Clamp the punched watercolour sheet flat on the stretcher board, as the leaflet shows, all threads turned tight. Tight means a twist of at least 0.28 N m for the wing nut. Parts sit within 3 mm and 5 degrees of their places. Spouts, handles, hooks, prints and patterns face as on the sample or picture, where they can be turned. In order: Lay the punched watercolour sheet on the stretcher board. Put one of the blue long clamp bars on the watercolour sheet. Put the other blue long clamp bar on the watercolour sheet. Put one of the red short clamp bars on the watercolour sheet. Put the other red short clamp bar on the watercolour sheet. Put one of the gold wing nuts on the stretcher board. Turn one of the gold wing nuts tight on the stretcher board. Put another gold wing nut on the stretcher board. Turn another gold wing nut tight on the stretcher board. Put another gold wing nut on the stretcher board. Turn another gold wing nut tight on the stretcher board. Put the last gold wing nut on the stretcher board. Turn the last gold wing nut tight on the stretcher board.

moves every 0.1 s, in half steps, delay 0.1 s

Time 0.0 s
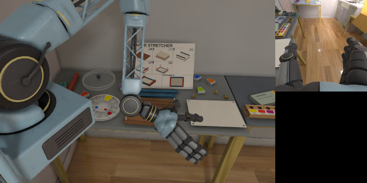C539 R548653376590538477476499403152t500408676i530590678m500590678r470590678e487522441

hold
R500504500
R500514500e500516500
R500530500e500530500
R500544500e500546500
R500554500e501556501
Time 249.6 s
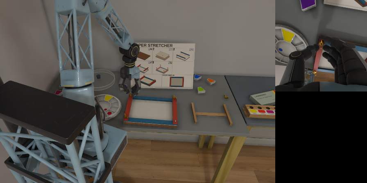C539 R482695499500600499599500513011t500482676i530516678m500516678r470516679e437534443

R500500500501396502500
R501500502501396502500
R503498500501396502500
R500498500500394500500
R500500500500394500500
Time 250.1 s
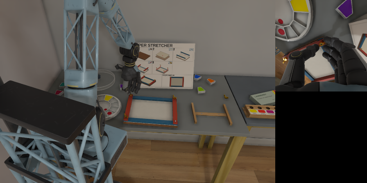C539 R482695499500600500549500587011t500482676i530516678m500516678r470516679e448532440

R500500500500396500500
R501500502500396500500
R500500500500396500500
R498500501501396502500
R500500500501396502500
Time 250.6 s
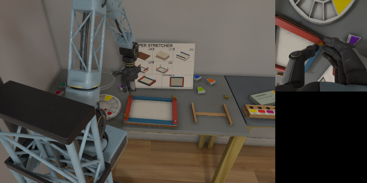C539 R481695500500600500450500587011t500482676i530516678m500516678r470516679e458531436

R500500500500394500500
R500504500500412500500e522502499
R500520500500464500500
R500530500500522500500
R500524500500568500500
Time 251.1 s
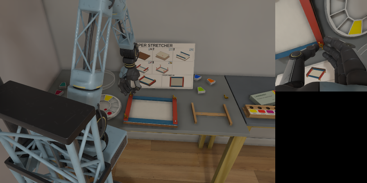C539 R481697500500600500413500550011t500482676i530516678m500516678r470516679e463531436

R500508500500594500500
R500498497500604500500
R500498500500604500500
R500500500500604500500m500499500
R499500498500604500500
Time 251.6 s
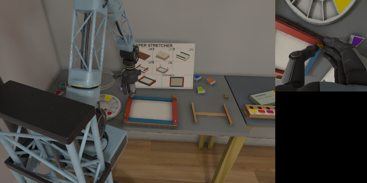C539 R482699500500600500478500598012t500482676i530516678m500517678r470516679e457533441

R500500497500604500500
R500500497500602500500e455506514
R500500500500602500500m500498500
R500500500500604500500
R502500499500604500500m500497500
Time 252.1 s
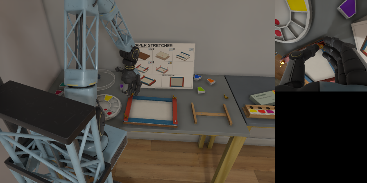C539 R481699499500600500564500577012t500482676i530516678m500517678r470516679e447534444

R500500497498604501500
R499500498497604500500
R499500498497598500500m500498499
R499502498500584500500
R499500498500564500500
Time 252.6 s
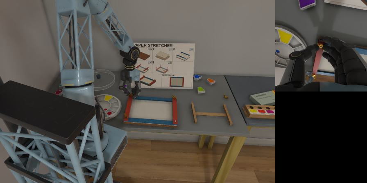C539 R482699499500600500600500491011t500482676i530516678m500516678r470516679e435537448

R499500498500544500500
R499500498500526500500
R502500499500512500500
R500500500m500499499
hold
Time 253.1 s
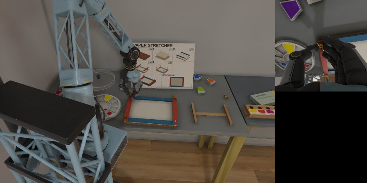C539 R482699499499600500595500468011t500482676i530516678m500515678r470516679e433537449

hold
hold
hold
hold
hold
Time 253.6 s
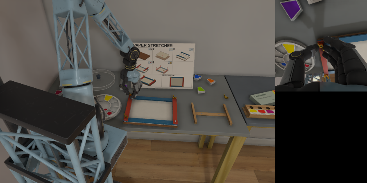C539 R482699499500600500595500469011t500482676i530516678m500516678r470516679e433537449

R500500500500506500500e488502504
R499500498500530500500
R499500498500556500500
R499500498500572500500m500498500e476508508
R500500500497576500500e485506506
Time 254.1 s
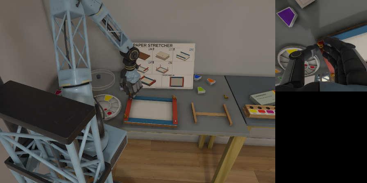C539 R482699499500600500580500440011t500482676i530516678m500516678r470516679e428539451

R500500500497576500500e492502503
R500498500500570500500e496502501
R499498498500544500500
R500500500500518500500
hold
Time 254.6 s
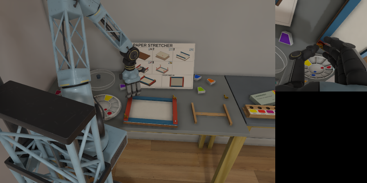C539 R482699499500600500544500410012t500481676i530516678m500516678r470516679e427539451

Rt500501499
R500500500500496500500
R500500500500478500500
R500496500500458500500
R500482500500450500500
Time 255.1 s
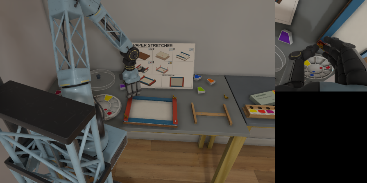C539 R481699499500600500552500415011t500481676i530516678m500516678r470516679e427539451

R502470499500450500500
R499476498500434500500m500501500
R502490499500412500500
R503498500501398502500
R502500499501394502500
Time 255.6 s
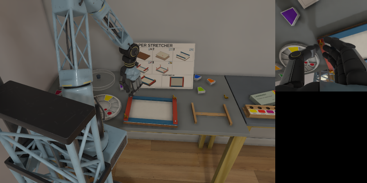C539 R482695499500600499595500470011t500482675i530516678m500516678r470516679e436534444

R502500499500394500500
R500500500502396499500
R501500502500396500500
R500498500500396500500
R501498502501396502500
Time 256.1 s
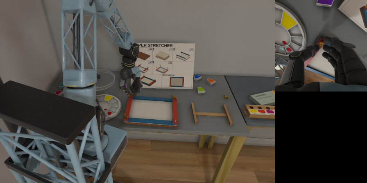C539 R482695499500600499586500551011t500482675i530516678m500516678r470516679e444532441

R500500500501396502500
R502500499500396500500
R498500501500394500500
R498500501500394500500
R501500502500396500500
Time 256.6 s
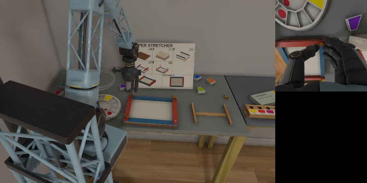C539 R481695499500600500510500600011t500482675i530516678m500516678r470516679e454531438

R500500500500396500500
R500498500500396500500
R500500500500396500500
R498502501500404500500
R498518501498452501500
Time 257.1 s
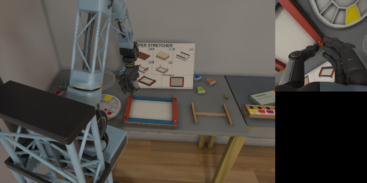C539 R481695500500600500427500568011t500482675i530516678m500516678r470516679e462531435

R502530499498510501500
R500526500500564500500e479510528
R499510498502594499500e463502520
R499498498502608499500e460500513
R502498499500610500500
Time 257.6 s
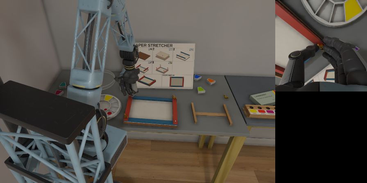C539 R481699499500600500462500592012t500481676i530516678m500517678r470516679e459533440

R500500500500610500500
R500500500500606500500
R502500499500590500500
R502500499500572500500t500501500
R502500499500550500500m500498499
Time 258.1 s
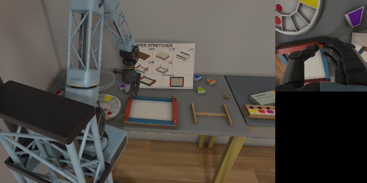C539 R482699499500600500543500590013t500481676i530516678m500517678r470516679e451533442

R502500499500530500500
R502500499500514500500t500501500
hold
hold
hold
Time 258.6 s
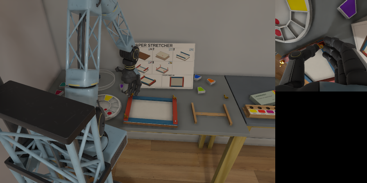C539 R482699499500600500556500583012t500481676i530516678m500517678r470516679e450533443

Rt500502500m500497499
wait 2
Rm500497500
R502500499500512500500
R502500499500540500500e478504507
R500500497500564500500m500497499
R500500497500572500500
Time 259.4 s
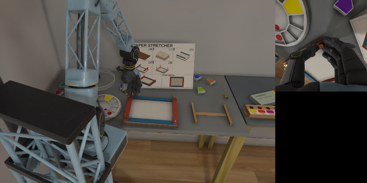C539 R481699499500600500574500567012t500481676i530516678m500517679r470516679e447534444

R500500497500574500500
R500500497498574501500
R500500497497574500500t500502499
R500502497497574500500m500495498
R500500497500562500500
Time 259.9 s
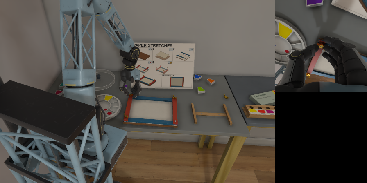C539 R482699499500600500599500515013t500481677i530516678m500517679r470516679e441535446

R500500497500534500500
R500500497500512500500m500495498
Rt500503498
hold
Rm500495498
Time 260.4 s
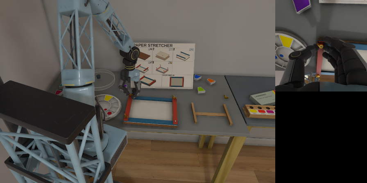C539 R482699499500600500600500493013t500481676i530516678m500517678r470516679e438536447

Rt500504499
Rt500504499
R500500497
Rm500495498
R500500497500518500500
R499500496500548500500t500505498
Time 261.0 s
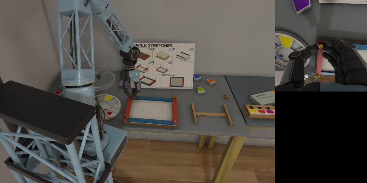C539 R482699499500600500600500492012t500481676i530516678m500516678r470516679e438536447

R498500497498574501500
R498500497498584501500e456514518
R500500497497582500500
R499500498499578498500
R499500498500568500500t500506498e478508507
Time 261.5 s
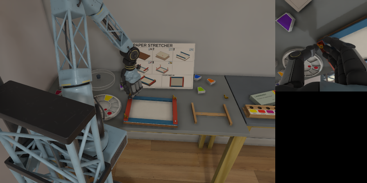C539 R482699499500600500576500435014t500480676i530516678m500517678r470516679e430538450

R500500497500542500500t500507498m500493497
hold
hold
Rm500492497
R500500497498504501500t500508497
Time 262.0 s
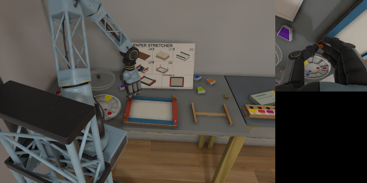C539 R482699499500600500559500419014t500480676i530516678m500517678r470516679e427539451

R500500497498506501500m500491497
R500500497498528501500e501500502
R500500497500556500500t500509497e500500500
R500500497500556500500
Rm500490497
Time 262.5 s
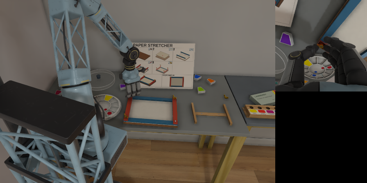C539 R482699499500600500539500408015t500480676i530516678m500518678r470516679e427539451

R500500497498512501500t500510497
Rm500489497
Rt500511497
R499500496500480500500m500488496
R499500496500438500500t500512496
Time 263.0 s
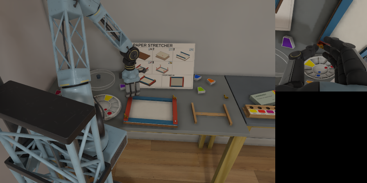C539 R482699499500600500539500408014t500480677i530516678m500517679r470516679e427539451

R500490497500422500500
R499472498500436500500m500490496
R500464500500462500500
Rt500499500m500499499
Rt500494502m500505502
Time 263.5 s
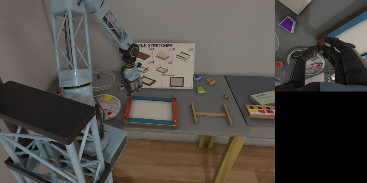C539 R482694499500600500575500434000t500489674i530516678m500509676r470516679e432535445

R500502500t500493502m500506502
R500498500500500500500m500506502
R500490500t500494501i500502500m500506501r500502499
R500478500t500492501i500506501m500508501r500506500
R509462498502496499500t500490500i500509500m500510500r500509499
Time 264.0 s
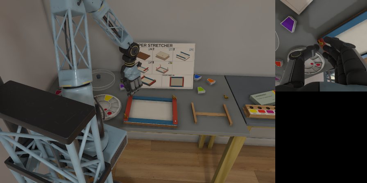C539 R481693499500600500575500434012t500482676i530517678m500516678r470517678e432534444

R527454500504492499500t500488500i500511500m500511500r500511500
R548458501506484498500t500488500i500512500m500511500r500512500
R566470501509472496500
R574482499511464492500i500505500m500505500r500505500
R579490498512462489500
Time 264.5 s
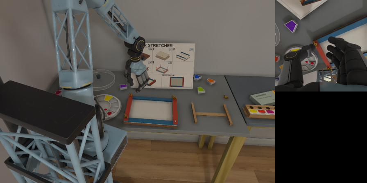C539 R494683499503600506586501449041t500467676i530532678m500531678r470532678e439530435

R578494501512464486500
R580498503512464486500
R578498501511464484500
R580500500510464483500
R578500501508464481500
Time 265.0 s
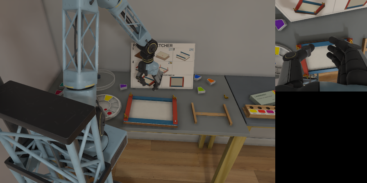C539 R512683500510598517597494477043t500466676i530532678m500532678r470532678e448529434

R578500501506464481500
R578498501504464479500
R577498503504464479500
R578500501502466479500
R580502500500466480500
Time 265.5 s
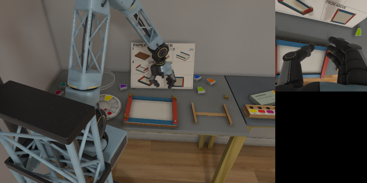C539 R535683501520594526597476511043t500466676i530532678m500532678r470532678e463530432

R578500501497466480500
R583498500496466478500
R581500502494466479500
R582500503493466480500
R581500502491466482500
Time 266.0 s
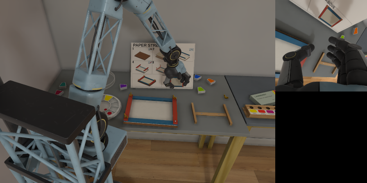C539 R554683501527592529585463537043t500466676i530532678m500532678r470532678e474532432

R582498503491466482500
R584500502487466482500
R584500502485466484500
R581500505483464488500
R584498502483464490500
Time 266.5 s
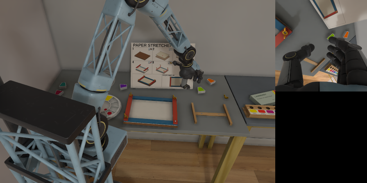C539 R575683502532591528563458565043t500466676i530532678m500532678r470532678e486537433

R587498503482466493500
R584498505482466493500
R582498503481466494500
R582500503479464498500
R582500503480466503500
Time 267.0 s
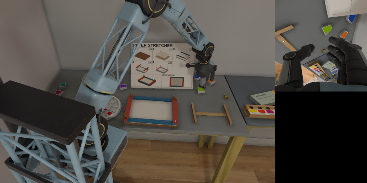C539 R596683503528593522536468588043t500466676i530532678m500532678r470532678e500545435

R582500503481466504500
R581500505482466503500
R581502505484464505500
R578508504483464508500
R578516504483464508500
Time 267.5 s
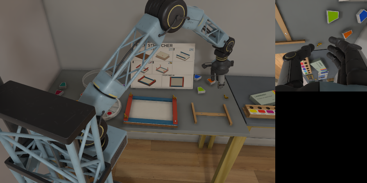C539 R617683503518597513508485599043t500466676i530532678m500532678r470532678e518559437

R571526505486464508500
R561534504489464508500
R548540501489462508500
R530540503489462508500
R515536504489462508500
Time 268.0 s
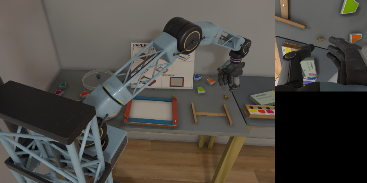C539 R632691504507600505475497597043t500466676i530532678m500532678r470532678e535581439

R507528502493462510500
R501520502494470509500
R500510500
hold
hold
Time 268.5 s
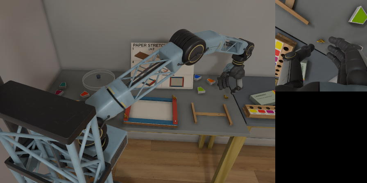C539 R633697504500600500454500589043t500466676i530532678m500532678r470532678e542594441

hold
R500512500
R500526500499502498500
R501540502
R501542502
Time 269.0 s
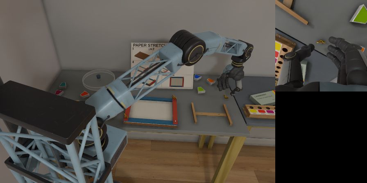C539 R634700504500600500454500589043t500466676i530532678m500532678r470532678e542595441

R500538500
R500536500
R500530500
R500522500
R500512500
